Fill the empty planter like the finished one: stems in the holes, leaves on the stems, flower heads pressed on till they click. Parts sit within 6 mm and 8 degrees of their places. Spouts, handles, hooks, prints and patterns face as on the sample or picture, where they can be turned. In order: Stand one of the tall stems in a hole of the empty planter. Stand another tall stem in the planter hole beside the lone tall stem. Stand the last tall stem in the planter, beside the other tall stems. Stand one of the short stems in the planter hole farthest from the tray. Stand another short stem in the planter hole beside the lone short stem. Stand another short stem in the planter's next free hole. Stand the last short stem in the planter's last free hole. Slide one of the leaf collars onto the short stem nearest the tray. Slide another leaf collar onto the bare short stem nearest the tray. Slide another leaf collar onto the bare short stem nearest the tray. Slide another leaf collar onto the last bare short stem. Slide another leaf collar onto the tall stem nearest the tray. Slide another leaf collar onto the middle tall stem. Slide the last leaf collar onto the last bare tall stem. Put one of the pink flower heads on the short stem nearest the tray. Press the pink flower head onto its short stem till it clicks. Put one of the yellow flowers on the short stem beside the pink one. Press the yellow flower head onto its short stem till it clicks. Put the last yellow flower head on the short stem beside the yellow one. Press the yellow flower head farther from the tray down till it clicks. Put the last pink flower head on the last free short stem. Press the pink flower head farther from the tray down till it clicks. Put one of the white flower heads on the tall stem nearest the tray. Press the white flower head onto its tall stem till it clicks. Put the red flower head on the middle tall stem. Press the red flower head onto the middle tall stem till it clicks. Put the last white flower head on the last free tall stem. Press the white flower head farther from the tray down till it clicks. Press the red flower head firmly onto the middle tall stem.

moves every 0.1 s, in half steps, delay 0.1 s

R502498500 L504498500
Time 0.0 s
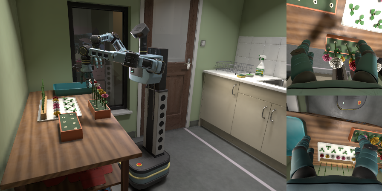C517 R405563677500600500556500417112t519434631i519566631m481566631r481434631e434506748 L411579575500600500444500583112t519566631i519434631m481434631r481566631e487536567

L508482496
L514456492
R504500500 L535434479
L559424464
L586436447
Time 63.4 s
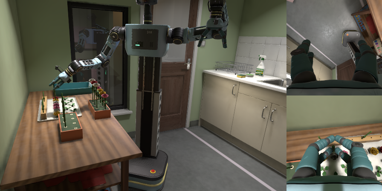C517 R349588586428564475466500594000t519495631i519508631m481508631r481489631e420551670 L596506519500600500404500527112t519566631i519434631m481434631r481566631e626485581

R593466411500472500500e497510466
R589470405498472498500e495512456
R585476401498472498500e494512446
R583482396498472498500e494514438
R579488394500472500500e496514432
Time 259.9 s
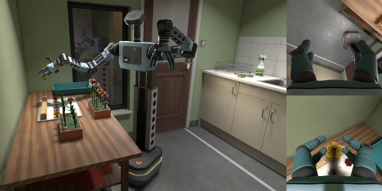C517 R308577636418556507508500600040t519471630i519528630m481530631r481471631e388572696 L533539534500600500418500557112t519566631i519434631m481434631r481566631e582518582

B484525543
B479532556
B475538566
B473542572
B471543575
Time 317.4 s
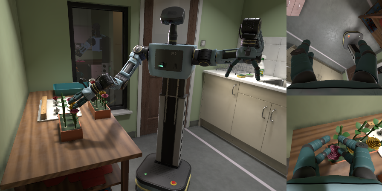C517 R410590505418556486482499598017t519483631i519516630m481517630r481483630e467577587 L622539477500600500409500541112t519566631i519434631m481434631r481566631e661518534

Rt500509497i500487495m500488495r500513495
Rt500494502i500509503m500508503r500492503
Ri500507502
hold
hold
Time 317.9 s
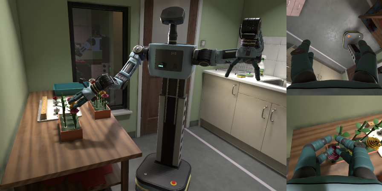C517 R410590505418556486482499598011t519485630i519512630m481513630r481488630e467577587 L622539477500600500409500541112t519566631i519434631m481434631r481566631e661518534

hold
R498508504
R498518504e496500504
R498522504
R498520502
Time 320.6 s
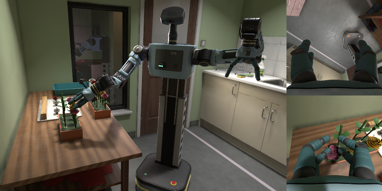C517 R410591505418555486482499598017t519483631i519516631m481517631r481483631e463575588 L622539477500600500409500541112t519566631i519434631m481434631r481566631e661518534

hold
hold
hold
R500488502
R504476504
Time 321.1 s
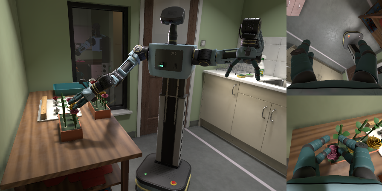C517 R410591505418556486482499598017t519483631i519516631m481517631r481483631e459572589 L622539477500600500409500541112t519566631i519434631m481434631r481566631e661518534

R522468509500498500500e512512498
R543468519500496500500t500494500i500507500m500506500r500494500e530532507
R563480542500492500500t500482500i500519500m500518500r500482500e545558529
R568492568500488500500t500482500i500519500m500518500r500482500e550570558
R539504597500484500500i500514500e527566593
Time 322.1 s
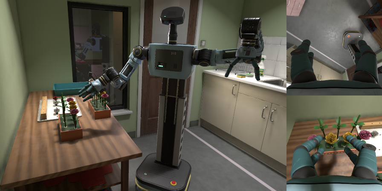C517 R415586532423556470464501593056t519464631i519536631m481536631r481465631e462586616 L622539477500600500409500541112t519566631i519434631m481434631r481566631e660518534

R409478587500482502500e469468605
R414474579500486502500e475466585
R428474564500490502500
R447480546
R469488527500498500500
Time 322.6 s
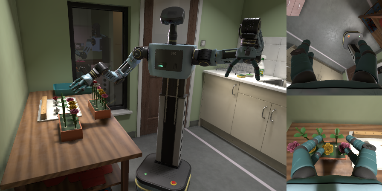C517 R396582549427556461453501588056t519464631i519536631m481536631r481464631e456580638 L622539477500600500409500541112t519566631i519434631m481434631r481566631e660518534

hold
hold
hold
hold
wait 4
B499498500
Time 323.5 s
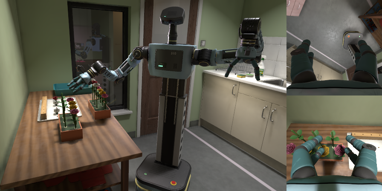C517 R394581551427556461453500588056t519464631i519536631m481536631r481464631e455579640 L622539477500600500409500541112t519566631i519434631m481434631r481566631e660518534

B496490500
B492479499
B488468499
R492504510 B485459499
B481451499
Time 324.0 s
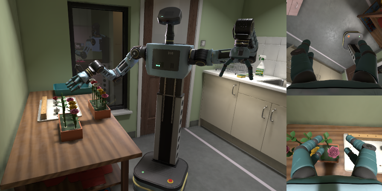C517 R387581558427556461453500588056t519464631i519536631m481536631r481464631e450579647 L615539484500600500409500541112t519566631i519434631m481434631r481566631e655518539

B479444498
B477439498
B476437498
B475436498
B476438498
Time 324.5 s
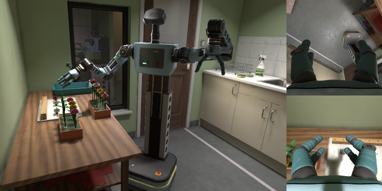C517 R363581582427556461454500589056t519464631i519536631m481536631r481464631e427579669 L590539507500600500409500541112t519566631i519434631m481434631r481566631e632518561

B477441498
B479446498
B482452498
B486461499
B489471499
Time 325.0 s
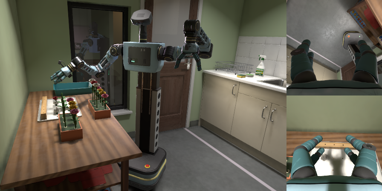C517 R340581606427556462454501589056t519464631i519536631m481536631r481464631e405579693 L567538529500600500409500542112t519566631i519434631m481434631r481566631e609518583

B493482500
B497492500
hold
hold
hold
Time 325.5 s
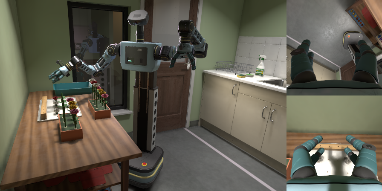C517 R336581610426556462454500589056t519464631i519536631m481536631r481464631e399579699 L563539533500600500409500542112t519566631i519434631m481434631r481566631e602518589

hold
hold
R491526522
R487556536500502500500
R480584553e541512547
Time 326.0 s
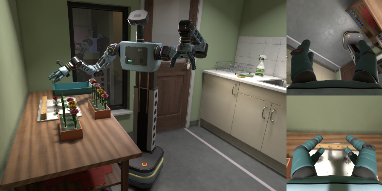C517 R335583612426556462454500589056t519464631i519536631m481536631r481464631e399579700 L563539534500600500409500542112t519566631i519434631m481434631r481566631e602518589

R478598563500504500500e546512551
R474606569500504500500e547510547
R476610567500506500500e545512537
R478610561e541512527
R482604551500504502500e536512515
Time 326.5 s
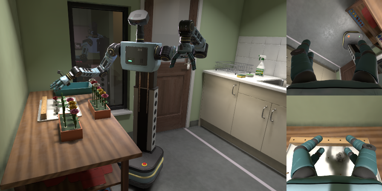C517 R330605625425556464457501590056t519464631i519536631m481536631r481464631e409581710 L563539534500600500409500542112t519566631i519434631m481434631r481566631e602518589

R487586538
R493566524502502500500
R498538512
R500518506
hold
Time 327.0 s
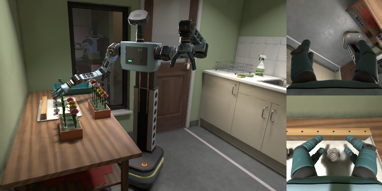C517 R328621631425556465458500591056t519464631i519536631m481536631r481464631e414584712 L563539534500600500409500542112t519566631i519434631m481434631r481566631e602518589

hold
hold
hold
hold
R500498500
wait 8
R502518500
R504536498498500500500
R504548498
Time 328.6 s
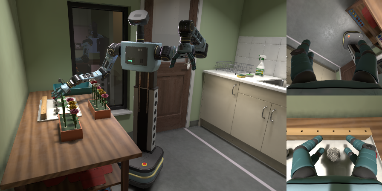C517 R328621631425556466458500591056t519464631i519536631m481536631r481464631e415584711 L563539534500600500409500542112t519566631i519434631m481434631r481566631e602518589

R504548500e510512486
R502532502
R502516502
hold
hold
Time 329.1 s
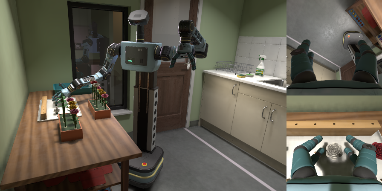C517 R328630631425556465458500591056t519464631i519536631m481536631r481464631e417586709 L563539534500600500409500542112t519566631i519434631m481434631r481566631e602518589

Rt500505500i500495500m500495500r500505500
hold
Rt500505500i500495500m500495500r500505500
Rt500505500i500495500m500495500r500505500
Ri500495499m500495499r500505499
hold
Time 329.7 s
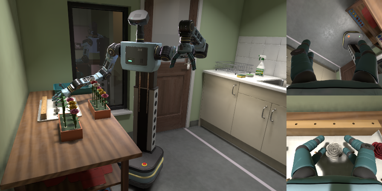C517 R328630631425556465458500591045t519470631i519531631m481531631r481469631e417586709 L563539534500600500409500542112t519566631i519434631m481434631r481566631e602518589

Rt500500499
Rt500500499i500500501m500498500r500502500
Rt500499500
Rt500500501m500497501r500503501
Rr500503500
Rm500496500r500504500
hold
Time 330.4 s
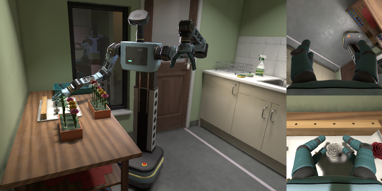C517 R328630631425556465458500591041t519471631i519528631m481530632r481470632e417586709 L563539534500600500409500542112t519566631i519434631m481434631r481566631e602518589

hold
R500492502m500496499r500504499
R500484502m500495499
R500472502
R502462500r500505499
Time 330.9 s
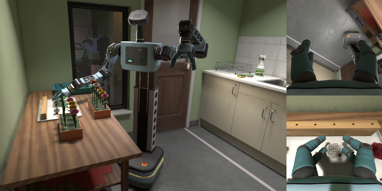C517 R328629631425556465458501591041t519472631i519528631m481529631r481471631e417586709 L563539534500600500409500542112t519566631i519434631m481434631r481566631e602518589

R510444484500496500500
R519428467500492500500m500495499e476484507
R530414447500482500500e464476509
R538410433500472500500e454470509
R544408425500462500500r500505499e448462508
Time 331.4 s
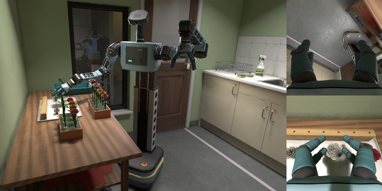C517 R331616626426556462454500589041t519472631i519528631m481529631r481471631e413583711 L563539534500600500409500542112t519566631i519434631m481434631r481566631e602518589

R544412423500458500500m500495499e442456506
R542416425500454500500e438450504
R540420429500454500500r500505499e436446502
R540424431498452500500e436440498
R540428433498452500500
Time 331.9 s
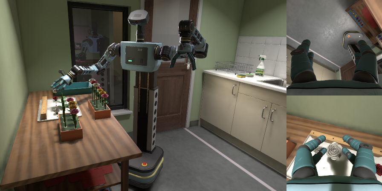C517 R340598609441556442430500572041t519472631i519528631m481528631r481471631e401574712 L563539534500600500409500542112t519566631i519434631m481434631r481566631e602518589

R538432435498452500500r500505499
R538434435500454500500
R538436433500454500500
R540436431498452500500m500495499r500505499
R540438429498452498500
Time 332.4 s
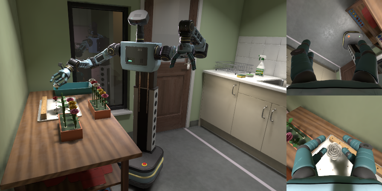C517 R350583594463556426410499544040t519472631i519528631m481528631r481472631e388561709 L563539534500600500409500542112t519566631i519434631m481434631r481566631e602518589

R540440427498454498500
R540442423498454500500
R545444415498454500500
R551450406498454500500r500505500
R559460396498456500500
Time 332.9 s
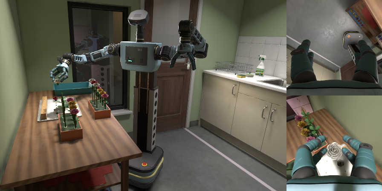C517 R359571577491556418401500511040t519472631i519528631m481528631r481472631e380553697 L563539534500600500409500542112t519566631i519434631m481434631r481566631e602518589

R563480394498460500500
R561498400498468500500
R548516423500480500500
R532526449
R517522475r500505499
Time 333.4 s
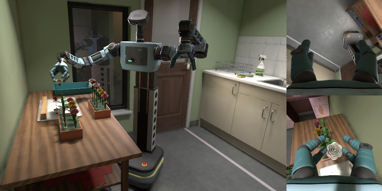C517 R372568556514556418401500484040t519472631i519528631m481528631r481472632e382560672 L563539533500600500409500542112t519566631i519434631m481434631r481566631e602518590

R506512492498500500500
hold
hold
hold
hold
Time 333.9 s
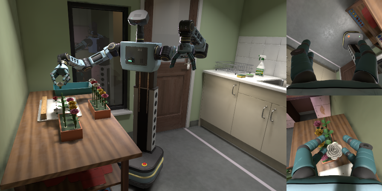C517 R374571552514556418402500483040t519472631i519528631m481528631r481472631e384561669 L563539534500600500409500542112t519566631i519434631m481434631r481566631e602518590

hold
Rr500505499
Rr500505499
Rr500505498
R502500500
R511500480
R523500459
R532502445m500495500
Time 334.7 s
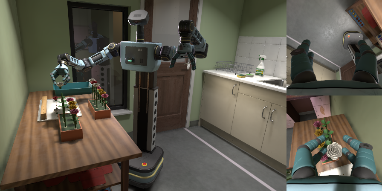C517 R375571550514556418401500483040t519472631i519528631m481528631r481472631e384561668 L563539534500600500409500542112t519566631i519434631m481434631r481566631e602518590

R534502445
R525504459
R517504477m500495499
R506508490r500504500
R502510498
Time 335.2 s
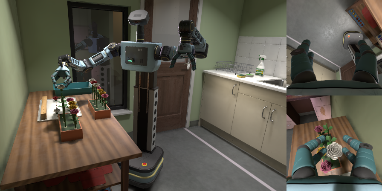C517 R381572541514556418402500483040t519472631i519528631m481529632r481472630e387562659 L563539533500600500409500542112t519566631i519434631m481434631r481566631e602518590

R500510502
R500510504m500494499
R500510504
R500508504m500493498r500507499
hold
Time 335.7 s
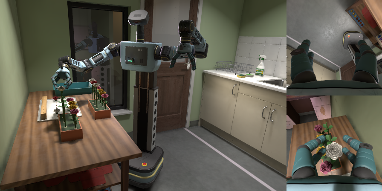C517 R381575540514556418401500483040t519472631i519528631m481529632r481470631e388563658 L563539533500600500409500542112t519566631i519434631m481434631r481566631e602518590

R500502502r500508499
R500500502
Rm500492499r500509499
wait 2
R498504502m500491498r500509498
R496508502t500496500i500505500m500495499r500505499
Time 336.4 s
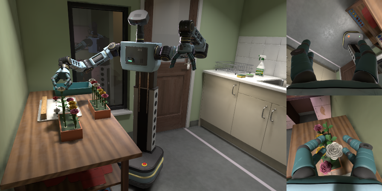C517 R381575540514556418401500483040t519472631i519528631m481530631r481470632e388563658 L563539533500600500409500542112t519566631i519434631m481434631r481566631e602518590

R496510502t500494500i500507500m500498499r500502499
R498508502m500499499r500501499
Rm500500499r500500499
Rm500500499r500500499
Rm500501499r500499499
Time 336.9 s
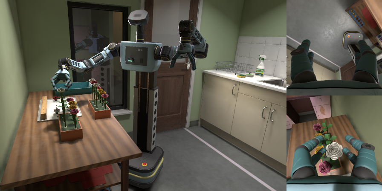C517 R380577540514556418401500483052t519466631i519534631m481531631r481469631e388564658 L563539533500600500409500542112t519566631i519434631m481434631r481566631e602518590

Rm500501500
Rm500502501r500499500
Rm500503501r500498501
Rr500497501
hold
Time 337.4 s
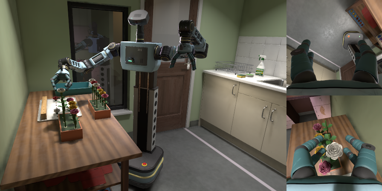C517 R380577540514556418401500483053t519466631i519535631m481534631r481467631e388564658 L563539533500600500409500542112t519566631i519434631m481434631r481566631e602518590

R500492504
R502482504
R502472504
R500466502
R500472502
hold
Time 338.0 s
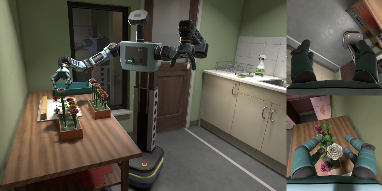C517 R380573540514556418401500483053t519466631i519535631m481534631r481466631e388562658 L563539533500600500409500542112t519566631i519434631m481434631r481566631e602518590

hold
hold
Rt500505500i500495500m500495500r500505500
Rt500512500i500488500m500488500r500512500
Rt500512500i500488500m500488500r500512500
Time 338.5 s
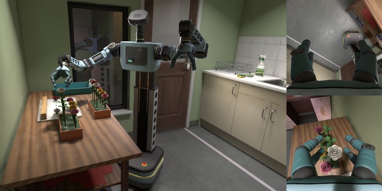C517 R380571540514556418401500483049t519468631i519533632m481533631r481467631e388562658 L563539533500600500409500542112t519566631i519434631m481434631r481566631e602518590

Rt500513500i500487500m500488500r500512500
Rt500506500i500494500m500495500r500506500
Rt500505500i500494500m500495500r500506500
Rt500503499i500495499m500496499r500504499
Rt500508497i500488496m500488496r500512496
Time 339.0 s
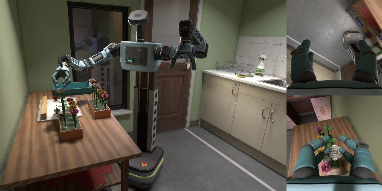C517 R380571540514556418401500483021t519482632i519520632m481520631r481481631e388562658 L563539533500600500409500542112t519566631i519434631m481434631r481566631e602518590

Rt500500499i500498500m500498500r500502500
Rt500498501
hold
hold
R498510504
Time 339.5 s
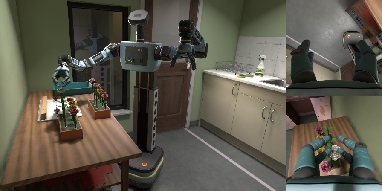C517 R380571540514556418401500483017t519483631i519516631m481516631r481484631e388562658 L563539533500600500409500542112t519566631i519434631m481434631r481566631e602518590

R498520504i500501500r500499500
R498524502
R500520502
R500518502
R500516502
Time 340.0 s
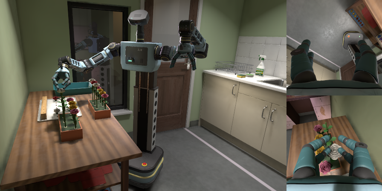C517 R380575540514555418401500483018t519483632i519517631m481518631r481482631e388563658 L563539534500600500409500542112t519566631i519434631m481434631r481566631e602518590

hold
hold
R498506502m500498500r500502500
R498502502
R498496502
R500492502m500497500r500503500
